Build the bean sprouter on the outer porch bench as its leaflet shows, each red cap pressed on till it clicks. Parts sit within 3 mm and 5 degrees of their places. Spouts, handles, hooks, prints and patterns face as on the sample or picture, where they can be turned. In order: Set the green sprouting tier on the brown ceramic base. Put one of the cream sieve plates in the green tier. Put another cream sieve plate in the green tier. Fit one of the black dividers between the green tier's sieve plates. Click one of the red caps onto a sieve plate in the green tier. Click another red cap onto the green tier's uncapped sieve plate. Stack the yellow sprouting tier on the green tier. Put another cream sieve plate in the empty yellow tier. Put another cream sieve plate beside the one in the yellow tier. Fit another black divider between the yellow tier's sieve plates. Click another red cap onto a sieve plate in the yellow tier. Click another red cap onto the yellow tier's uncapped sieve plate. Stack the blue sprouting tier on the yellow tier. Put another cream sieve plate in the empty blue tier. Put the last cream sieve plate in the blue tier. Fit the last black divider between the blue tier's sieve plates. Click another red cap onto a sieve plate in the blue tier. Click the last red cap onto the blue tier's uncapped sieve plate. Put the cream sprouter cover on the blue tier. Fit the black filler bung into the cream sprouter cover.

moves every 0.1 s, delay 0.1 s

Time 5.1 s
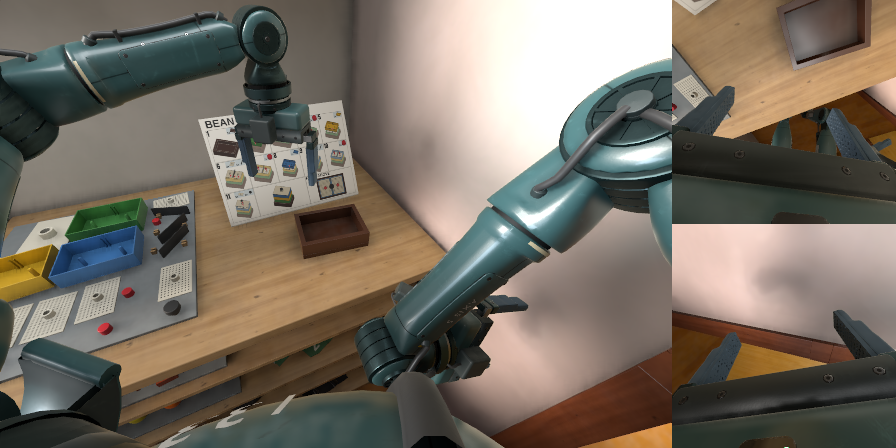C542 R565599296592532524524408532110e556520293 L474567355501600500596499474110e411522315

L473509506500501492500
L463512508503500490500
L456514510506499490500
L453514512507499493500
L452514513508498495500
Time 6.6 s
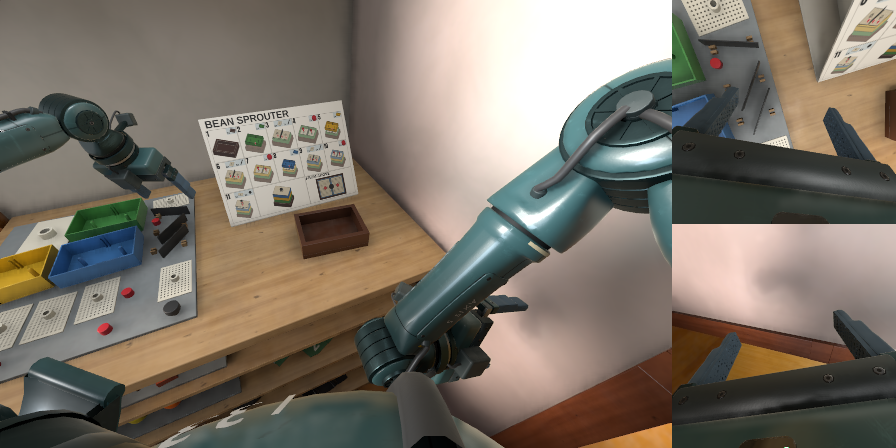C542 R565599296592532524524408532110e556520293 L401588371508592539600495492101e374539279

L449515510504489503500
L449515510504489503500
L449515510504488503500
L449515509504487502500
L450515509503486502500
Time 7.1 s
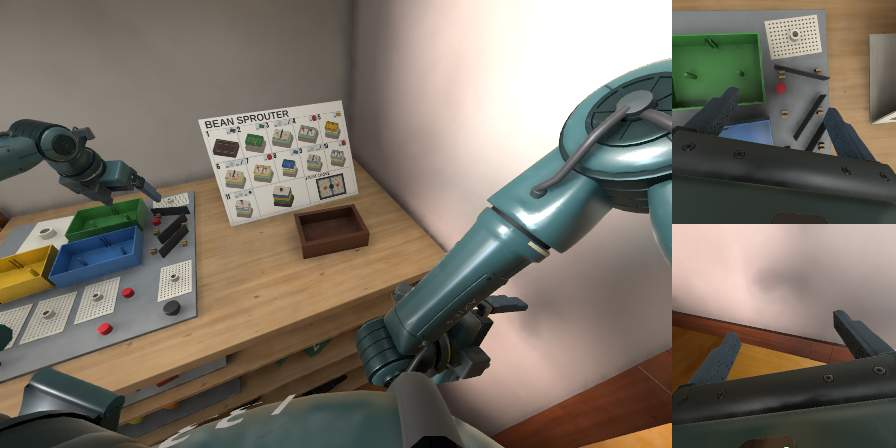C542 R565599296592532524524408532110e556520293 L373596376494589546599500514101e373540277

L452515509503486501500
L456515509504486501500
L466511507504488501500
L478507504502492500500
L489503502501496500500e502498505
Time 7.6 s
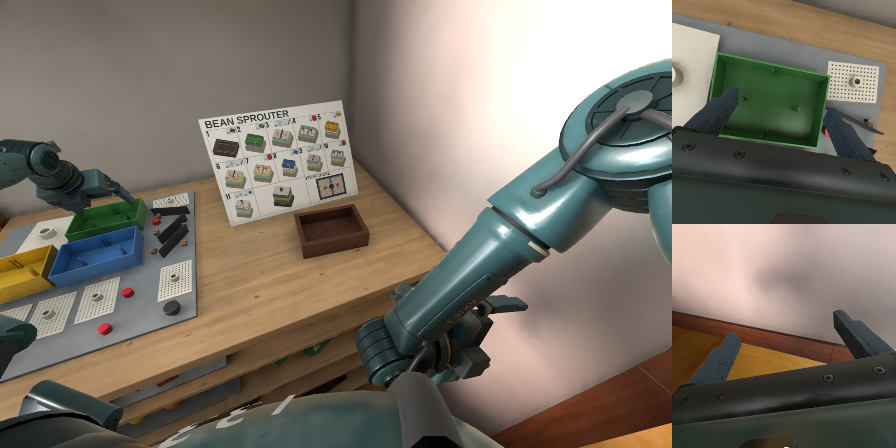C542 R565599296592532524524408532110e556520293 L350603380481586548593500537101e376542282

hold
hold
hold
hold
hold
L498507497500500500509
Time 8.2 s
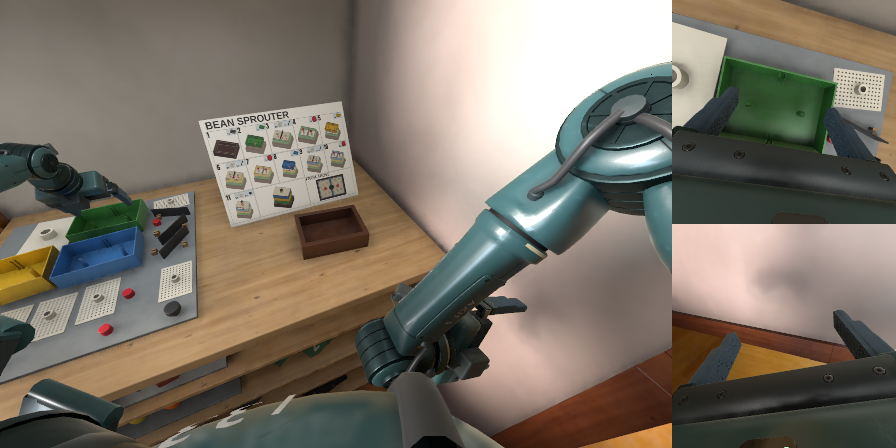C542 R565600296592532524524408532110e556520293 L348604380480585548592500539101e376542283

L497514495500501500500
L497522496
L499526498
L500523500
L500515500
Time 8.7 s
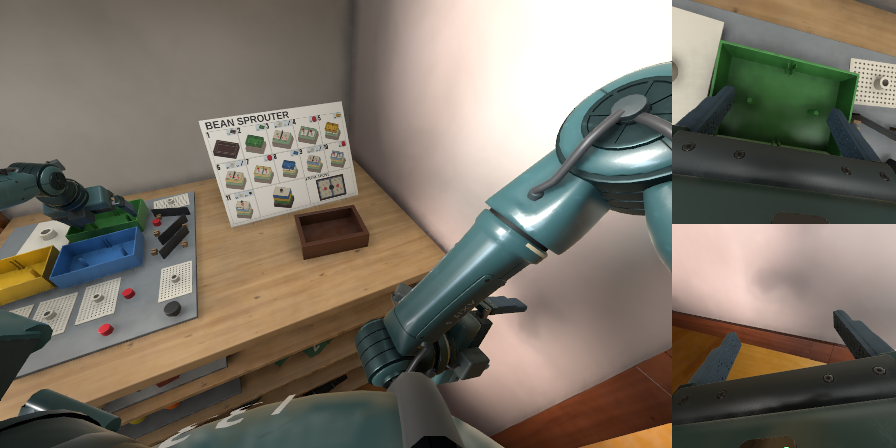C542 R565600296592532524524408532110e556520293 L347614379480585548593500538110e376544283

L500507500
hold
hold
L500500500500500500469
hold
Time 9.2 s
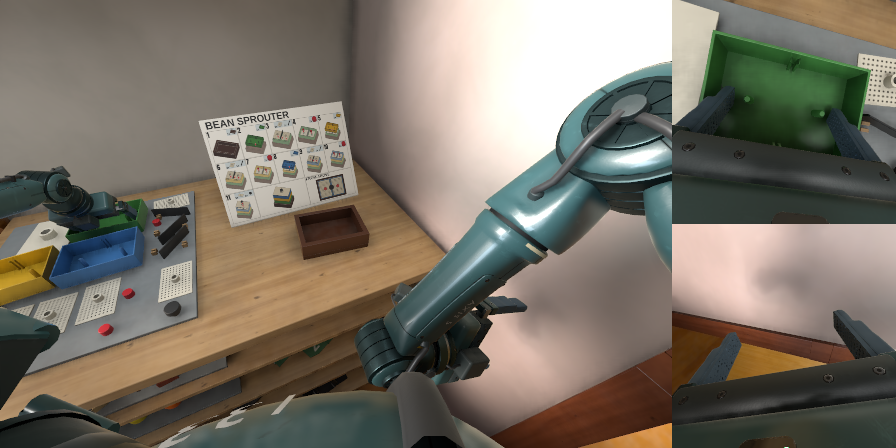C542 R565600296592532524524408532110e556520293 L347617379480585548593500538110e377545285

hold
hold
hold
hold
L500498500
L501492500
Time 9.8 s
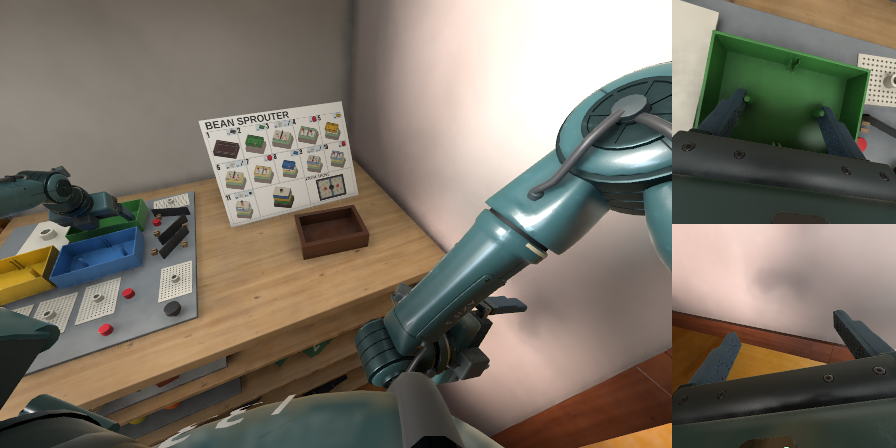C542 R565600296592532524524408532110e556520293 L347617379480585548593500538085e377545285

L502484500
L505470499
L510458499
L521454499
L532457499500501500500
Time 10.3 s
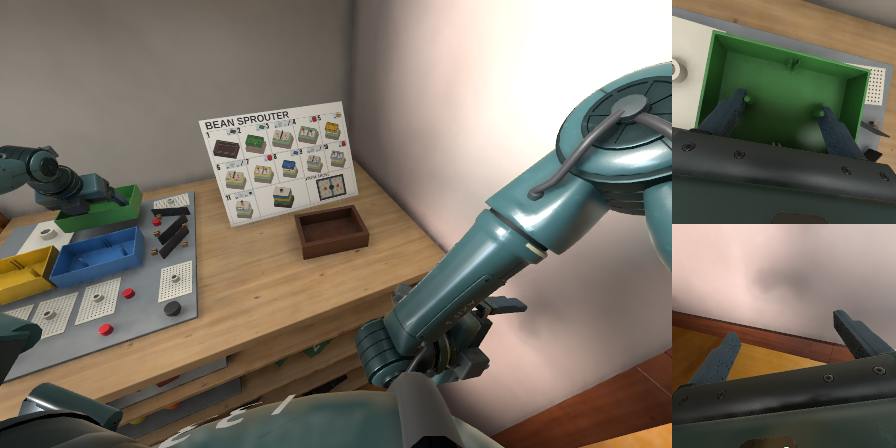C542 R566600296592532524524408532110e556520293 L351602379480585548593500538085e375542281

L541464498
L546471497500501500500
L550478498
L552483498500501500500
L555487499500502500500
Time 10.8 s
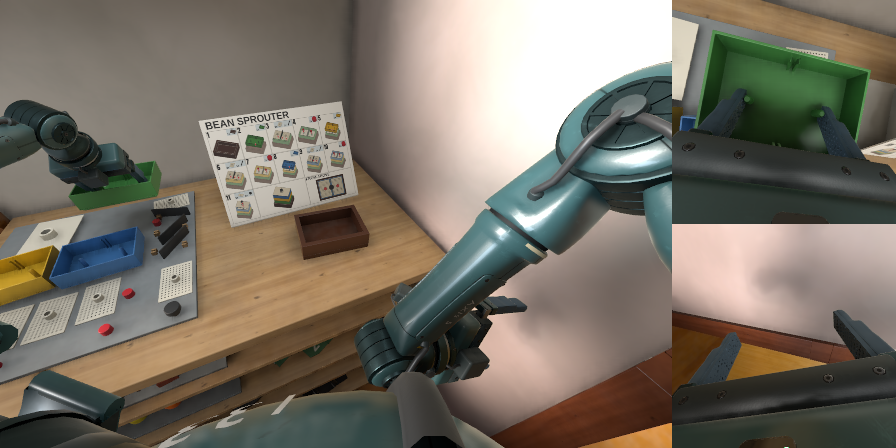C542 R565600296592532524524408532110e556520293 L375586378481585549593500536085e373540277

L556490498
Re500500499 L555493498500501500500e507496516
L555496498500501500500e510494519
L555496499500502500500
L556499498
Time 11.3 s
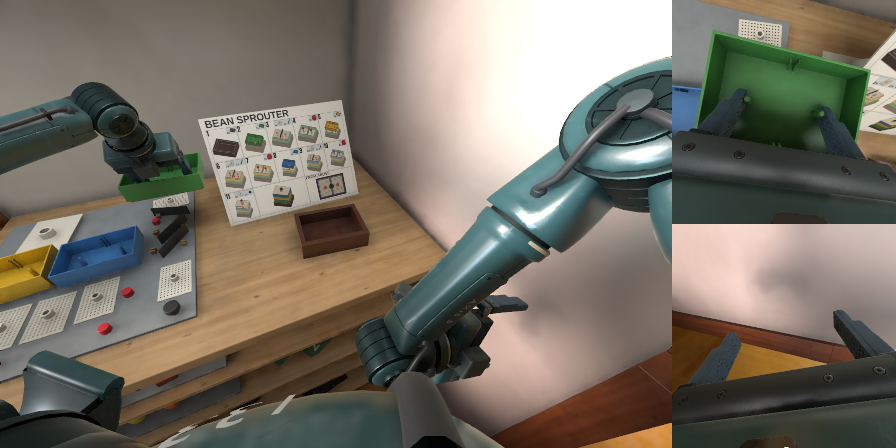C542 R565599296592532524524408532110e556519293 L405581377482585549594500534085e377537284

L556501498
L556502498500501500500
L556503498500502500500
L555505497500502500500e525495528
L555506498e529495529
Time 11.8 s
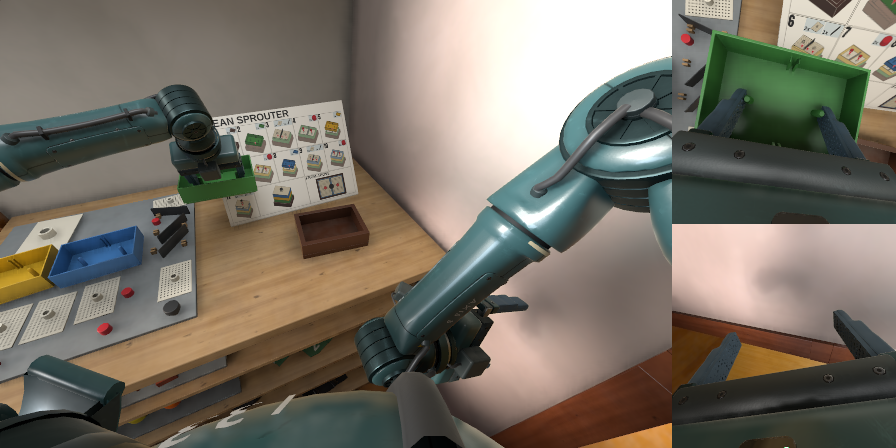C542 R565599296592532524524408532110e556519292 L436582376483585550595500532085e387536299

L556506498500502499500e531497528
L555508498500502499500e534500527
L554509498e537501526
L555511498500501500500e541502525
L555512498500502500500
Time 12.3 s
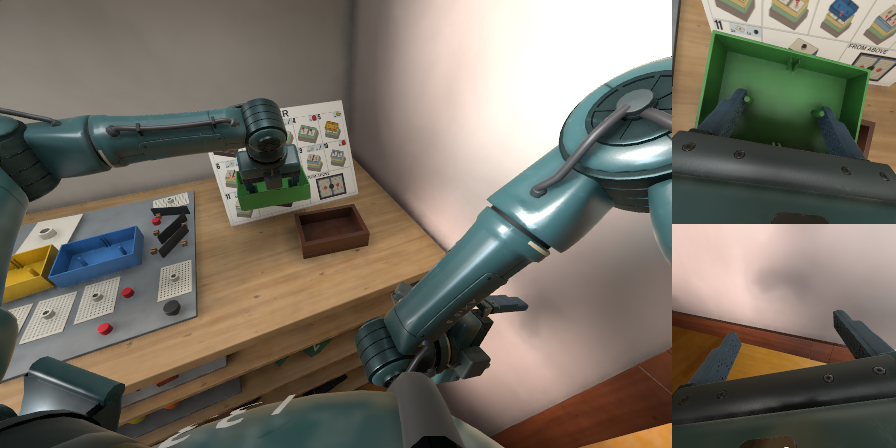C542 R565599296592532524524408532110e556520293 L466586374485585550596500529085e405535314

L553514498
L551516498
L543517498500501500500
L533517498500502499500e529506507
L520514499
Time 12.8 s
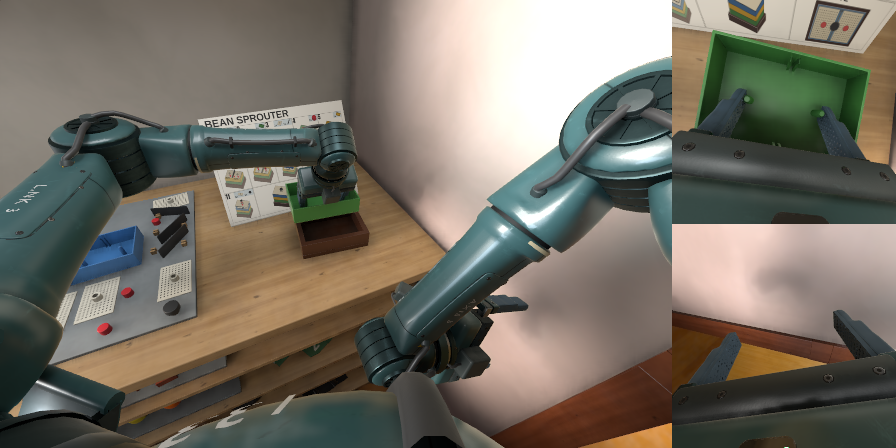C542 R565599296592532524524408532110e555519292 L492595373486585550596500527085e428539323

L510510499
L504506500
L501502500
hold
hold
L499505500500500501500
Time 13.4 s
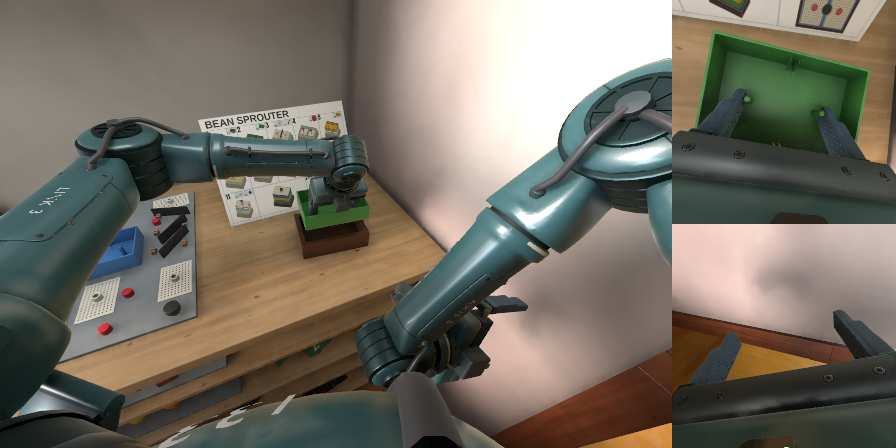C542 R565599296592532524524408532110e556520293 L496599373487585550596499527085e433541324

L499511499
L498516499501500500500
L498517499
L498514499
L499510500
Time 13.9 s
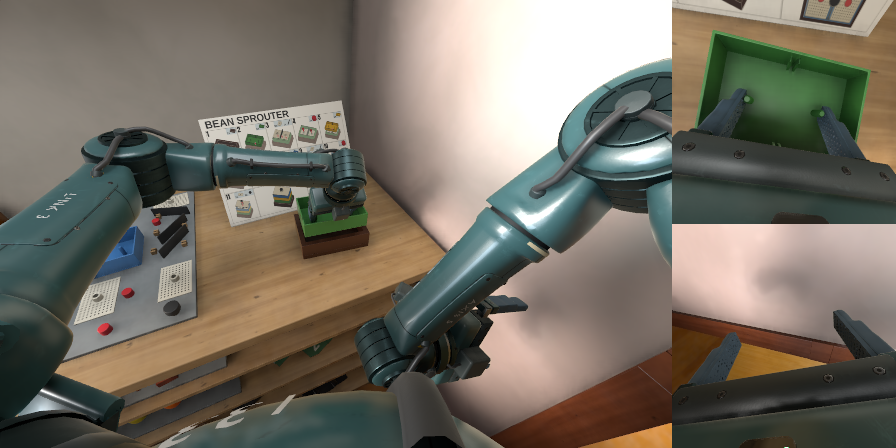C542 R565599296592532524524408532110e556520293 L496605373486585551596500526085e433544324

L500508500
L500506500
L500504500
L500501500500500501500
L500501500
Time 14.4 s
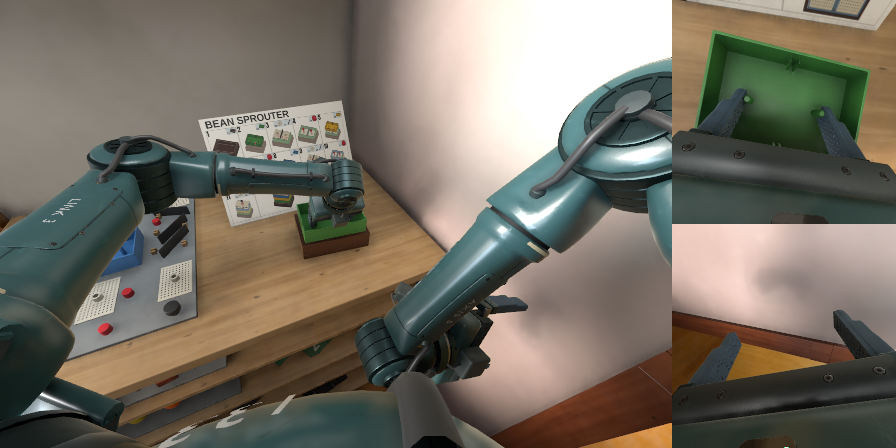C542 R565599296592532524524408532110e556520293 L495609373487585551596499526085e433546324

hold
L500501500500500501515
hold
hold
hold
L500499500
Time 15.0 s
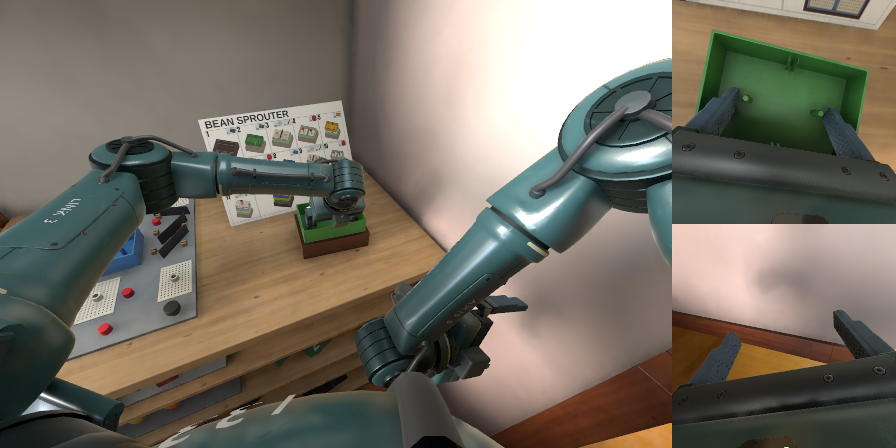C542 R565599296592532524524408532110e556520293 L495609373486585551597500526100e433546324

L500493500
L500484500
L499470500e495483500
L494461498499500499500e490479500
L477470490496499498500e474484494
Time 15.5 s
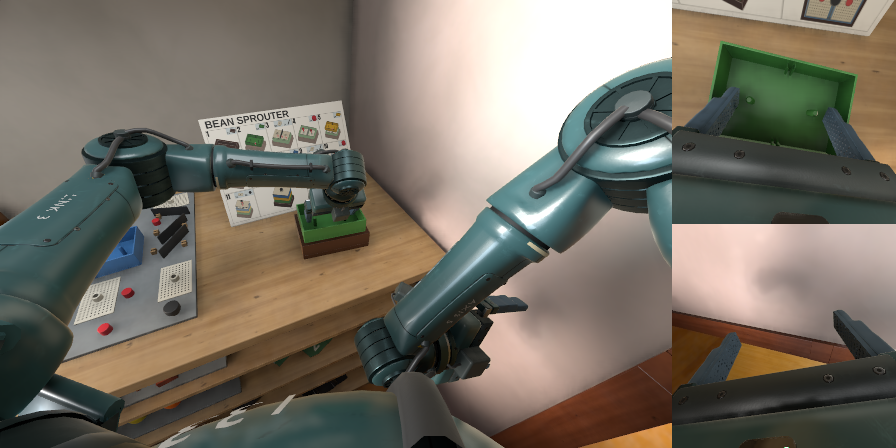C542 R565599296592532524524408532110e556520293 L495602373486585551596500526100e433542324

L459488482492498498460e456492488
L449500479491498497460e449499483
L448505479491498497460e449502479
L448508478491498497460e452503475
L448509478490498497460e455502471
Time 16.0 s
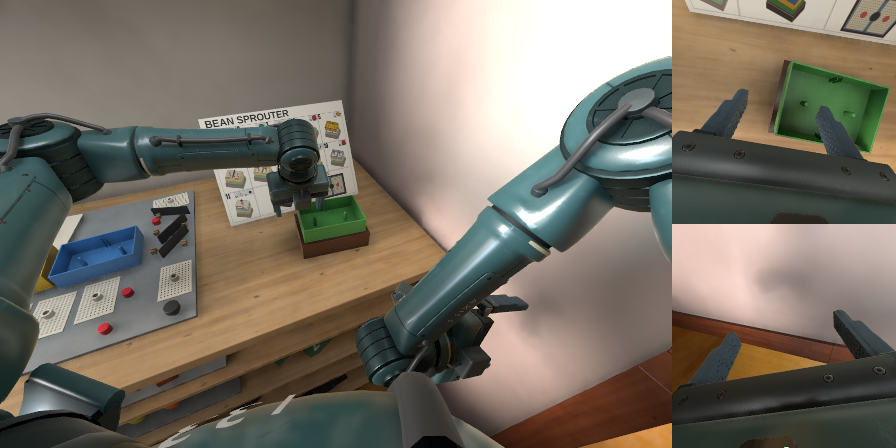C542 R566599296592532524524408532110e556520293 L475595364489591540596499529077e411538317

L449509478490498497463
L449510478490498498500
L449511478491498498500
L450511478491497497500
L450512478491497497500
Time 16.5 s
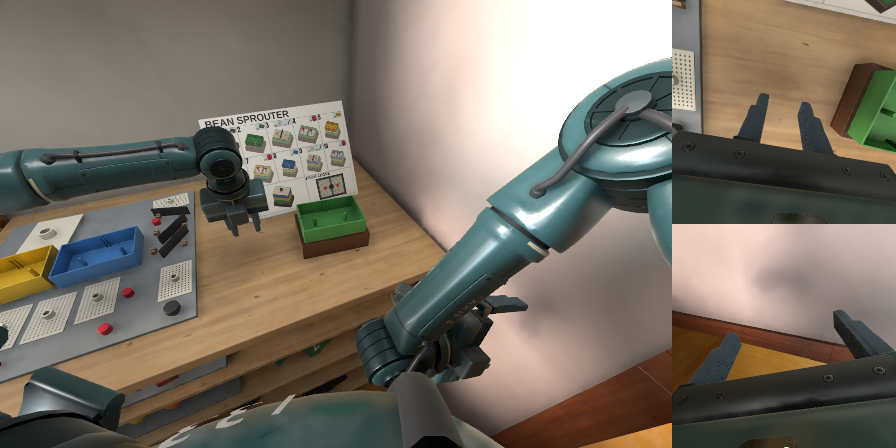C542 R565599296592532524524408532110e556520293 L447600352493597523595499533032e388540300

L450513478490498497500
L451514479490498497500
L453515480491498497500
L460515483493498498500
L468514486494499499500
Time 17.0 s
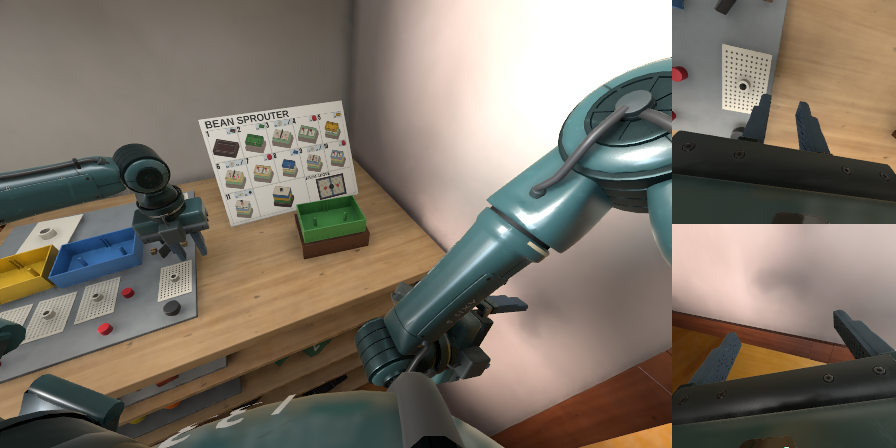C542 R566599296592532524524408532110e556520293 L420607340499600506593499537031e375541280

L479512491496499499500
L489509495
L496505498499500500500
hold
hold
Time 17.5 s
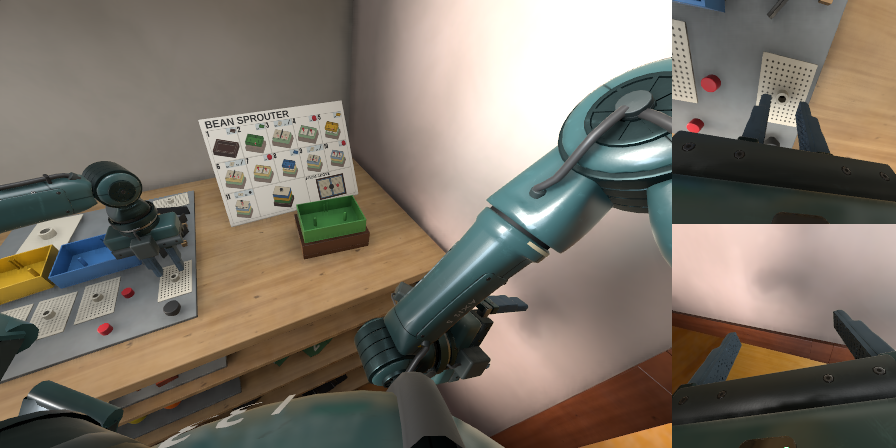C542 R565599296592532524524408532110e556520293 L410613336500600500592500538031e372541274

hold
L500503500
L500507499
L500512498
L500515499
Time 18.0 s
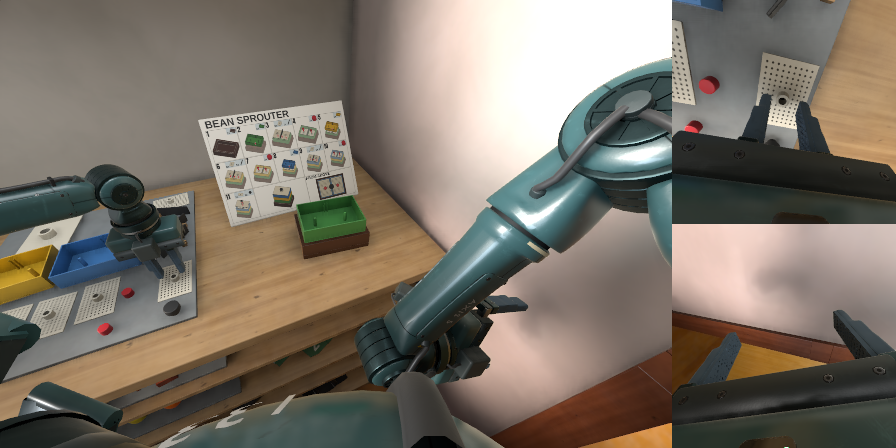C542 R565599296592532524524408532110e556520293 L410615335500600500592500538031e372541274

L500512499
L500507500
L500503500
hold
hold
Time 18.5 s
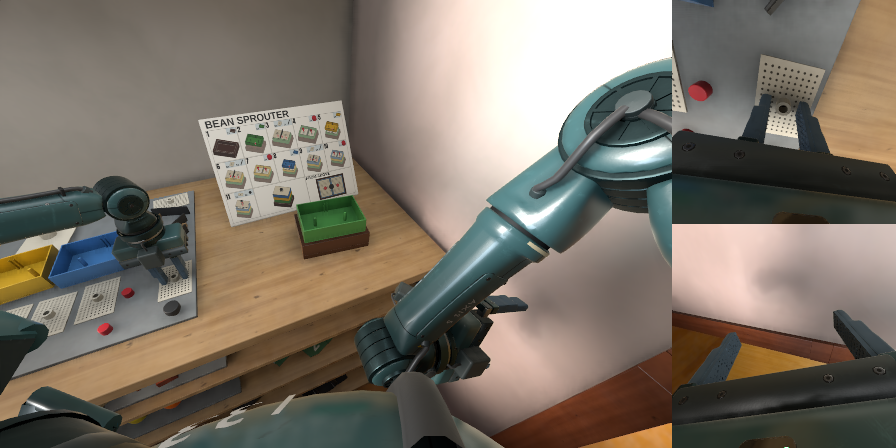C542 R565599296592532524524408532110e556520293 L410619335500600500592500538031e373541275

L500500500500500500480
hold
hold
hold
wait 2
L500496500500500500494
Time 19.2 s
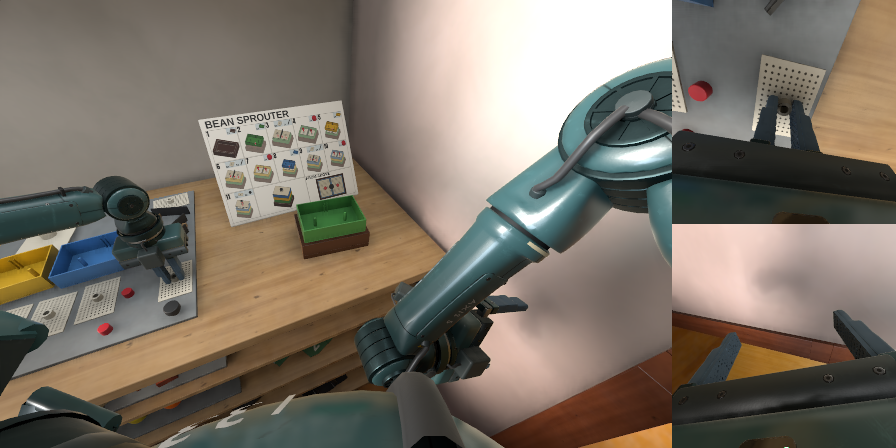C542 R565599296592532524524408532110e556520293 L410619335500600500592500538016e373541275

L501489500
L510483504
L525479510
L539478516500501500500
L546480519500502500500e517499537
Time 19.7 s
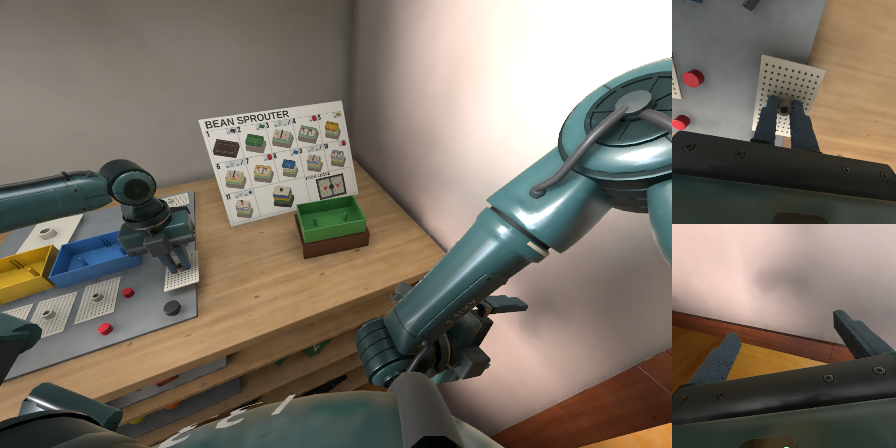C542 R565599296592532524524408532110e556520293 L417611338500600500592500538016e374541277

L549482521500502500500e522496541
L550484521500502500500
L550486520500502500500
L551487521501502500500
L551488521501502500500
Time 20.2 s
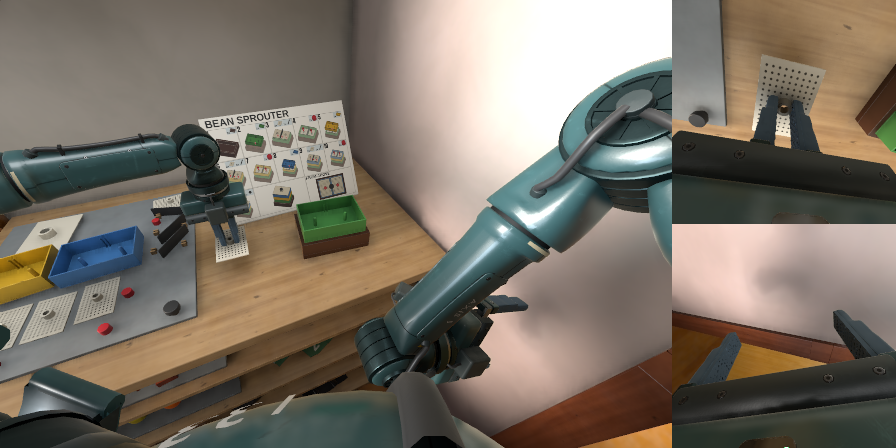C542 R565599296592532524524408532110e556519293 L444602349500600500594500534016e387540298

L551488521500502500500
L551489521500502499500e542494530
L551490521500502499500
L552491521500502500500
L551492521500502500500
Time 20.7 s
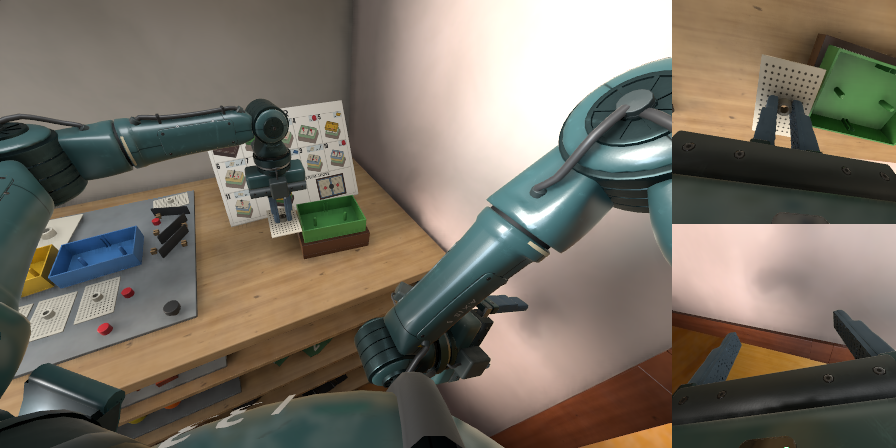C542 R565599296592532524524408532110e556519293 L472596361500600499595500531016e409538316

L551493521501503499500
L551495520
L547498519500502500500
L540502516500502500500
L528505512
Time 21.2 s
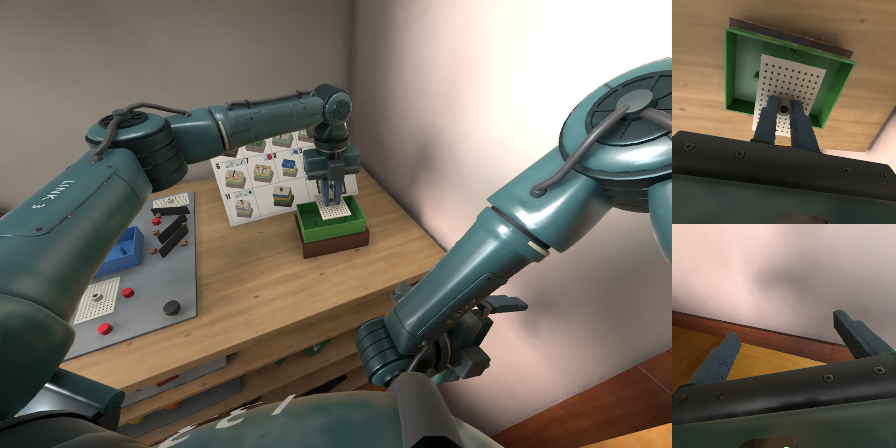C542 R565599296592532524524408532110e555519293 L498594372500600499596500527016e438538325

L516507507
L507506504
L502504502
hold
hold
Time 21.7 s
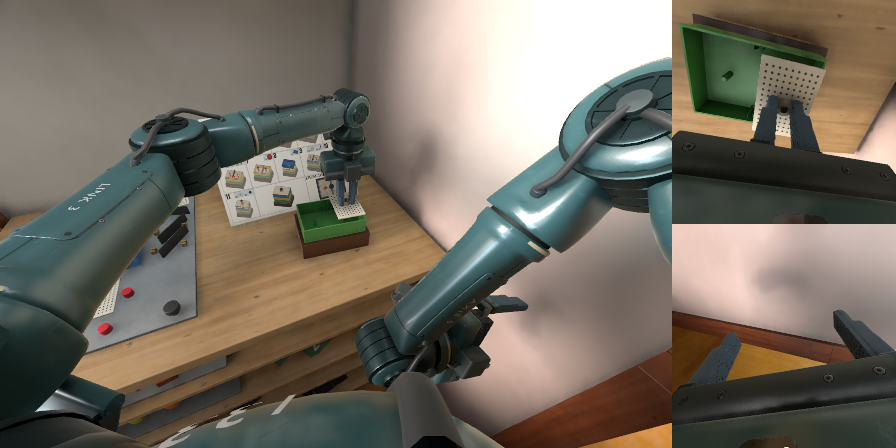C542 R565599296592532524524408532110e556519293 L505596375500600500596500527016e449540325

hold
L499504501500500501500
Re500500500 L499508502e504500500
L500510502
L500509501
L500510500
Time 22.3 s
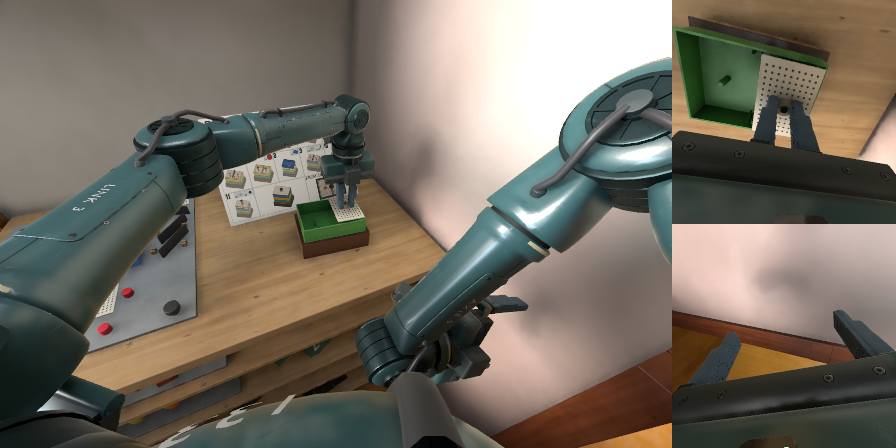C542 R565599296592532524524408532110e556519293 L505600376499600500596501527016e450540325

L500511500
L500515500
L500517500
L500515500
L500511500
